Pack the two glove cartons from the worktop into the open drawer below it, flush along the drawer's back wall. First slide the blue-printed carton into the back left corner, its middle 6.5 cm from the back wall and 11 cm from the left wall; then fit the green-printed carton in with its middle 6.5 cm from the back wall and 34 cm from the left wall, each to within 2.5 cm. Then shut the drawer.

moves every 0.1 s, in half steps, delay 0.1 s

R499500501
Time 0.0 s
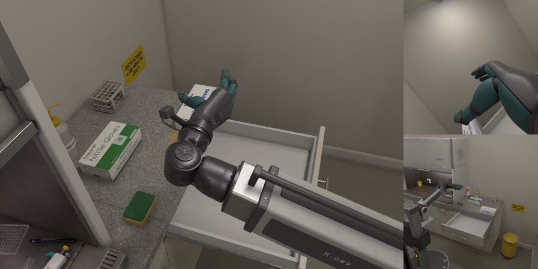C544 R492617407473513595592475530093t515490622i521603619m504605623r487605619l472601598e504627341

Rt500498500i500502499
Rt500491498i500510495m500506497r500503499
Rt499483493i500517490m500511493r500507496l499506496
Rt500478487i500521484m500518488r500519488l498513490
Rt500482485i500517485m500517486r500520485l497519482
Rr500516487l497516482
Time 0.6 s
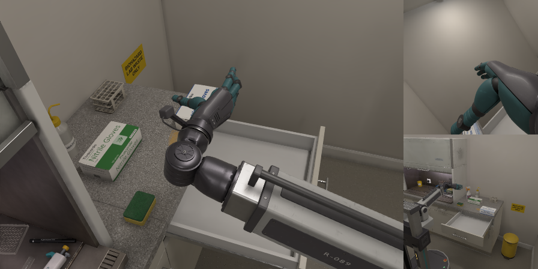C544 R492617407472513595592475530093t515469613i521624607m504620614r487619612l470611592e504627341

Ri500504494m500509491r500507493
Rt500499498m500506495r500505495
Rt501500500i500499501m500502499r500501499l501500501
R499508510500498494500t500503502i500495505m500495505r500494505l502496505
R499516521502492486500t500507505i500492508m500491508r500490509l503494508
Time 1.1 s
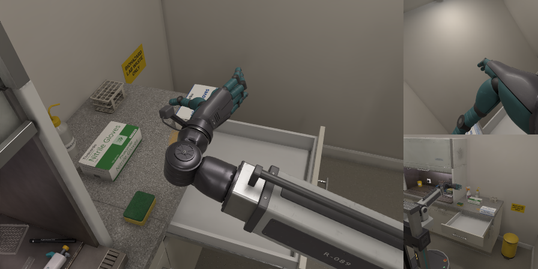C544 R492617407472513595592475530093t515463605i521629600m504631604r487631601l468623578e504627341

R500528541505488474500t500509508i500490509m500489509r500489509l503492509
R498540561508482464500t500511508i500495504m500495504r500495504l502493507
R493548575507478457500t500504504i500494504m500496504r500497502l501497503
R491550584505478453500t500502502m500498502l500498502
R489552585505478450500t500504503i500498501m500499500
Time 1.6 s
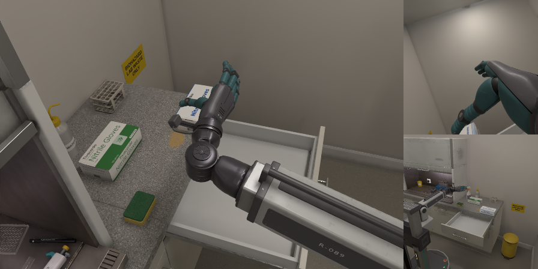C544 R492627421463518591575448541093t515474614i521618610m504620614r487619611l471614588e511637350

R492554582505476450500t501514507i500493503m500496501
R496556578504474452500t500499500i500500501m500499501
R500556571501474452500t500503501i500498501m500499501
R505556562501476452500t501515505i500493503m500495502
R511556556501474452500t500497498i500501500m501500500
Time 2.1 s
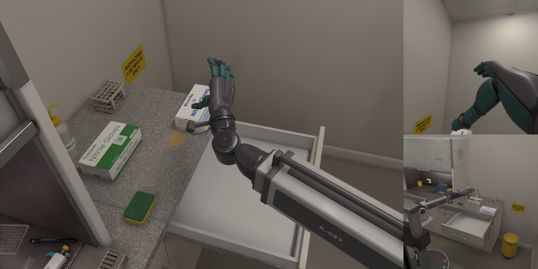C544 R490641442455533583535421551093t515481618i521614612m504617615r487619611l471613589e523648368

R512556552498472452500i500504499m500502500
R515556549498472452500i500506497
R510558551497472453500
R505558556494472454500
R500556562493470455500
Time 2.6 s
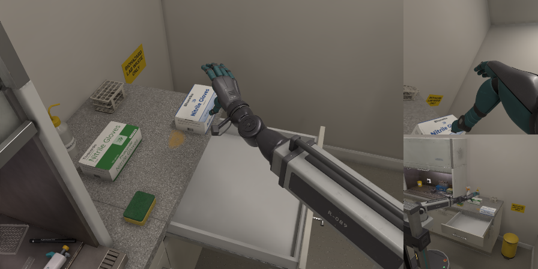C544 R494657455454554570485417554093t515477616i521617611m504618615r487619611l471613589e537653384

R498558567491468456500
R497562568486468457500
R494564568483468457500
R491566568480470460500
R490570567474474463500
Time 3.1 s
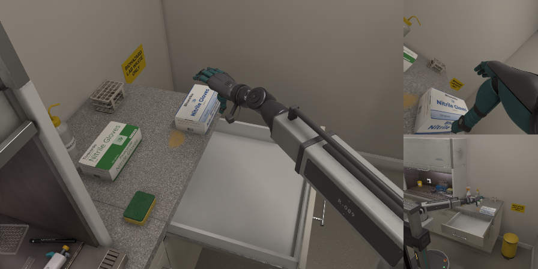C544 R493674472463578550439439551093t515477616i521617611m504618615r487619611l471613589e542651409

R487572564468482467500
R484574561462492473500
R485564549465502482500
R487546532473510491500
R492524514486510498500
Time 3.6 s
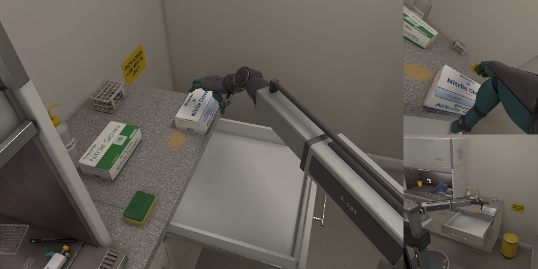C544 R491694486479596520423471558093t515477616i521617611m504618615r487619611l471613589e535652438

R496508504
hold
R499498499500500500500
R497500500
R497500500
hold
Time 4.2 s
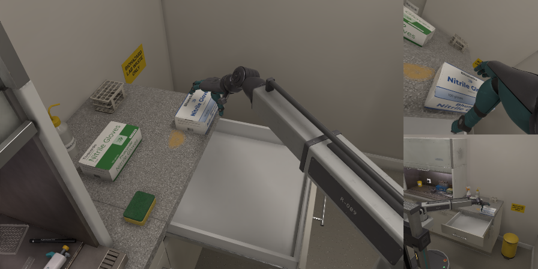C544 R490696487480597516425474561093t515477616i521617611m504618615r487619611l471613589e533654441

hold
R496498499
hold
hold
R500504500
R501520501
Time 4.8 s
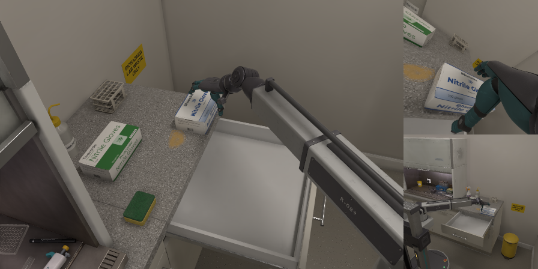C544 R490696487480597516425474561093t515477616i521617611m504618615r487619611l471613589e533653441

R500538503
R502554504
R503562506
R502556504
R499546501
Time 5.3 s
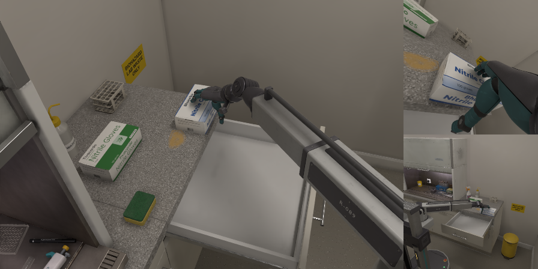C544 R491708488480596517426474561093t515477616i521617611m504620614r487619611l471613589e533663442

R499546499m500496502
R497550500i500497502m500493504
R496546502i500494504m500488506r500495503
Ri500491506m500484508r500492505
Ri500488507m500481509r500490506
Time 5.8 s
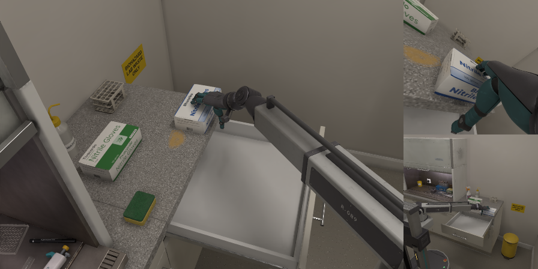C544 R491711488475594522428467560093t515476616i521624606m504630609r487625607l471613589e535670441

Ri500486507m500479509r501488507
Rt500500499i500485508m500477510r501487507
R493532499i500484508m500475510r501486507
R491530495i500483508m500474510r500486507
R491530489i501483508m500472510r501486507
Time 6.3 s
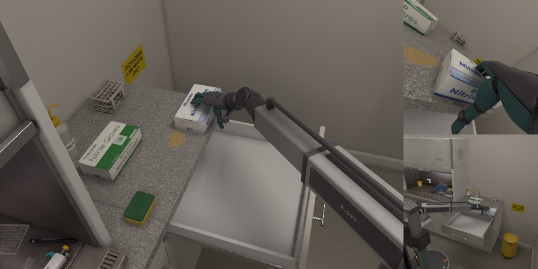C544 R491711488475594523428466560093t515476615i520622608m503627610r487623609l471613589e535671440

R492532485i501482508m501471510r502485507
R493534478i502482508m502470510
R497534470i503481508m504468509r503485507
R499534463i504480508m504466509r503484507
R498534458i504480508m505465509r503484507
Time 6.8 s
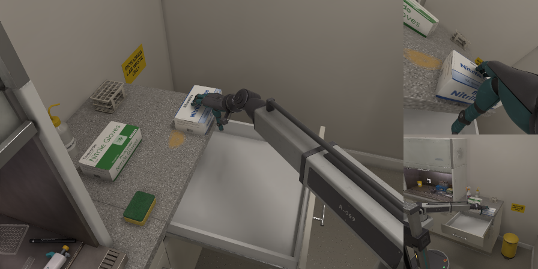C544 R490711484475594523429466561093t515476615i519620609m501626612r486621610l471613589e534670437

R498534460i504480508m505464509r504484507
R497532465i504480508m505464508
R496520478m505464508r503485506
R495502487r503486506
R495478493i503484506m504467506
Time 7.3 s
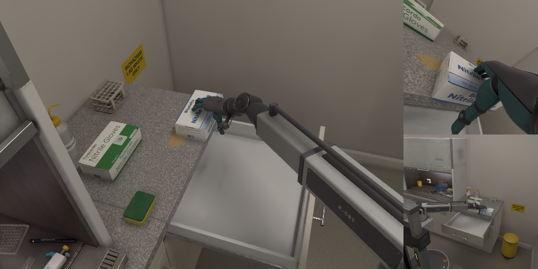C544 R491709478475594522428467562093t515476615i522612613m503618615r488614614l471613589e535668430

R494458497488494486500i502489504m503472504r501494502
R491458510491488486500t501500499i501498501m501482501r499505498
R485464522494480486500t501500500i498513496m500502500r498512495
R479474532497474483500i498516494m498520498r498511495
R473482535497472483500m498523497r499507497
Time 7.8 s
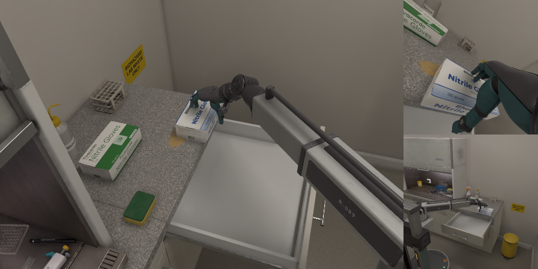C544 R489700480483597515419478554093t514477615i523607615m507593620r488614614l471613589e532657436

R473486535498472485500i499506497m498520495
R476488532499474486500m499512496
R481492523500480489500
R487494518498486493500
R493496507498492496500
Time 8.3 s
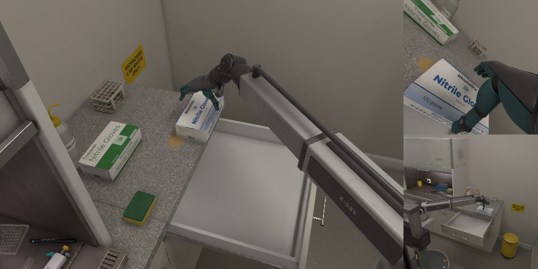C544 R483696488493599511407490535093t515477615i522616611m504618615r488618612l471613589e524649453

hold
R499500499
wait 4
R497502500
hold
hold
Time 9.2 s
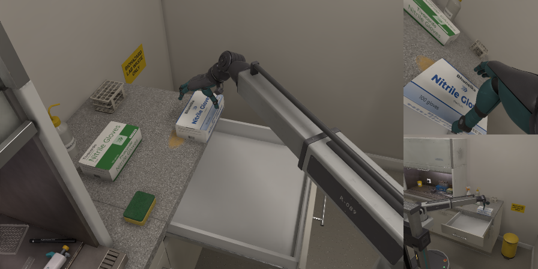C544 R483696489494599510406491533093t515477615i522616611m504618615r488618612l471613589e523649455

R500500500
hold
R500504497499500499500
R500508497494500497500
R501516496490500493500
R504522496487500491500
R501528496488500492500
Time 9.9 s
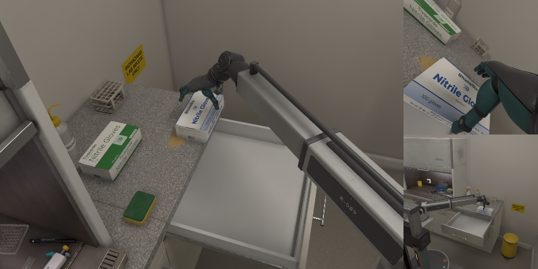C544 R483698488496600506406494533093t515477615i522616611m504618615r488618612l471613589e523649457

R499536499
R499538499497500500500
R499534499
R499522499
hold
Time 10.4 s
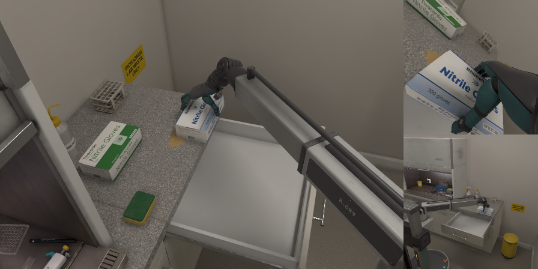C544 R484707488499600500406499533093t515476615i522617611m504618615r488618612l471613589e522656459

hold
Ri500497501m500498501r500498501
Rm500495504l500497503
Ri500498501m500491506l501494505
Rt500504502m499500500l501496504
Rt500508503i500496502
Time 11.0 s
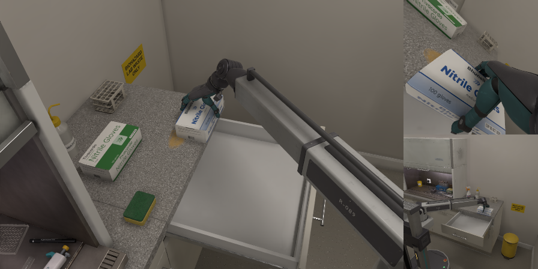C544 R484707488499600500406499533093t515476615i521618610m504616618r488618611l472609593e522656459

Rm500500498
Rm500498499
Rm501498500r500498501
hold
R497500500
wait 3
Rt499504502
Rt500502501i500499501r500499500
Rt500499500i500501500m500501500r500501500
R500498500
R500494500t500502501i500497501
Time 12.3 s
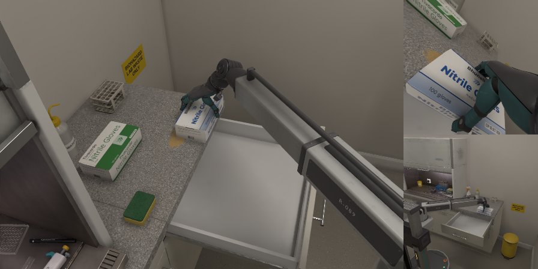C544 R484707488499600500406499533093t515478616i521619610m505617616r488619611l472608594e522656459

Rt500508503i500494503m499498501r500496502
R497496500t500510504
Rt500510503r500496502
Rt500510503i499495502m500498500r500498501
Rt500511504i499494503
Rt499511504i500493503m501497501r500498501
Rt499512504r500497501
hold
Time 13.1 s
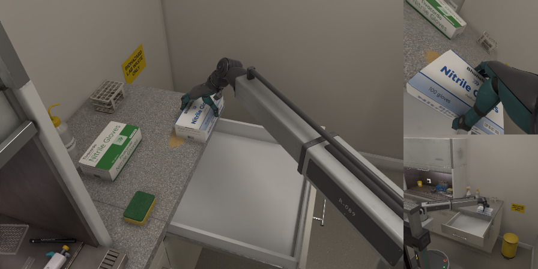C544 R484707488499600500406499533093t515481617i521616611m504615616r488617612l472608594e522656459

R499498499t500514504i500492503m500497501
R499488499t500515505m500496501r500499501
R499474499
R500466500t500517505i499491504m500495501r500498501
R500462500t500517504i499491504m500493502r500497501l500499501
R499474499t501516503i500494502m500495502
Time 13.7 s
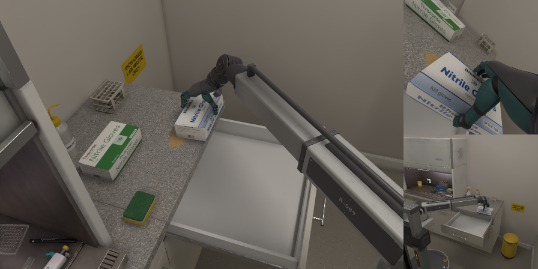C544 R484702488499600500406499533093t515487620i521611613m504615616r488616613l472608594e522652459

R499494499t501511501i500496501m500498501
R499502499t501508501i500496502m500498501l500499501
Rt499482497i500507499m500503501l500493505
Rt499482498i500505500m500500502r500497503l500491506
Rt499489499i500500502m500496504r500494505l500490506
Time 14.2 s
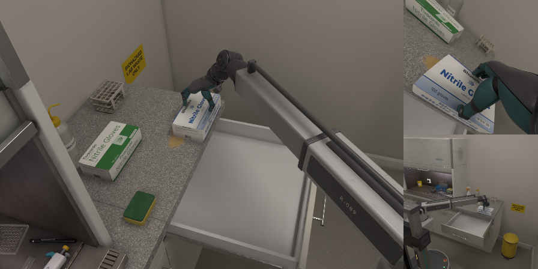C544 R484699488499600500406499533090t516502623i521605616m504610619r488614614l472605596e522649459

Rt500503501i500493504m500491504r500491505l500492504
Rt500509501i500491504m500489502r500489503l500492504
Rt500509500i500490503m500489500r500489501l500491503
Rt500505500i500491503m500489500r500489500
Rt500504500m500490501r500490500l500498501
